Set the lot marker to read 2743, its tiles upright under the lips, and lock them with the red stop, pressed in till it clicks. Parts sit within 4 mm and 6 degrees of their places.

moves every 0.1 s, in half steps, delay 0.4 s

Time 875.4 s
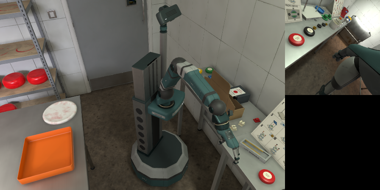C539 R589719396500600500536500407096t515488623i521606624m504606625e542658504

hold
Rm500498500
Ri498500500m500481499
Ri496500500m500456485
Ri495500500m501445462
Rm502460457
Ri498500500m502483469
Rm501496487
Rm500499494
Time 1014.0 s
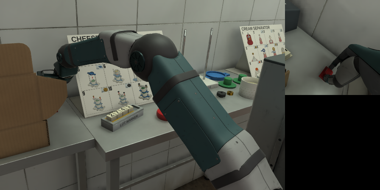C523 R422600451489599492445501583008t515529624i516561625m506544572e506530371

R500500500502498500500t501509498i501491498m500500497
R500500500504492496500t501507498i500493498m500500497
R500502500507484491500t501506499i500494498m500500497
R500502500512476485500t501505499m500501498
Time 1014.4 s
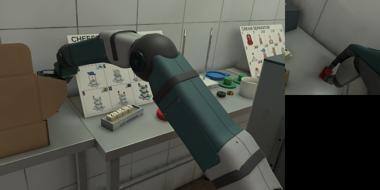C523 R422600451489599492445501583008t515529624i516561625m507544568e506530371

R502500502514470483500t501505499i501495499
R502500502516468484500i501496499
R502502500516468484500t500504499m500500501
R500502500518468484500i500496499m500500502
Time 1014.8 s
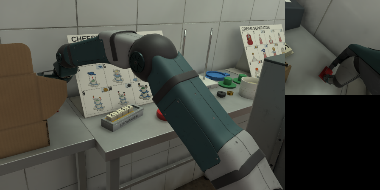C523 R422600451495600497436500577009t516528624i515561625m507544564e506531371

R502502500520468486500
R502502502520470486500
R502502500521470488500m500499501
R502502500521470488500
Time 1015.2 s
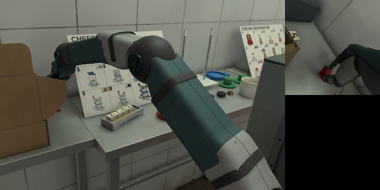C523 R423600452507599509421500561010t516528624i516562625m507545565e505532371

R502500500523470489500m500500501
R502502500525472491500
R502502500525474493500
R502502500523478492500
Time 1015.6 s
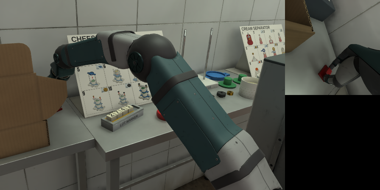C523 R423600453512596526409500542009t516528624i515562625m507544566e506530369

R502496500519482494500
R500466500510490497500
R500428500
R502400500
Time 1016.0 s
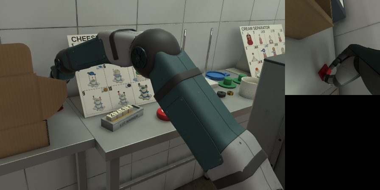C523 R424600454511589544403500524010t515528624i515562625m507544567e507527367

R506396497498502500500
R517394490494506501500
R530398481490510501500
R552416468484516502500
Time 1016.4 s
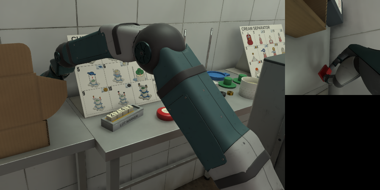C523 R424588454510587548402500520010t515528624i515562625m507544567e509524365

R569440455477524504500
R584466449475528505500
R594484450477528504500
R603500461484524500500
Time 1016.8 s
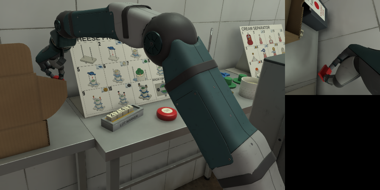C523 R430568450512590542404501526010t515528624i515562625m507544567e515517361

R607512476488520499500
R607522494494514495500
R608530506499510492500
R606536520503504488500
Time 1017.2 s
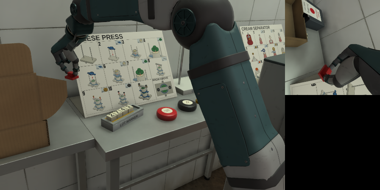C523 R448564439515595526410503543010t515528624i515562625m507544567e527507351

R606542528506502487500
R601546533508500487500
R599548533510500487500
R589556534509498489500
